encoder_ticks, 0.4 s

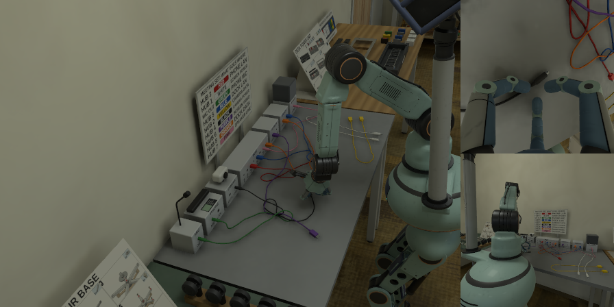R joints -35 41 131 95 -34 52, 350 103 829, 30 -42 -86, -44 -86 26, 25, tips 0 -21 132, 18 10 133, -17 10 132. Torso joints 303. Base. Camera -65 1486 1977, 40 -73 -55, -90 -42 -9
1652,2510,3533,3124,1656,2645,25,0,-21,132,18,10,133,-17,10,132,303,0,0,2048

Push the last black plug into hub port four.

1660,2520,3530,3107,1658,2655,25,0,-21,132,18,10,133,-18,10,132,303,0,0,2048
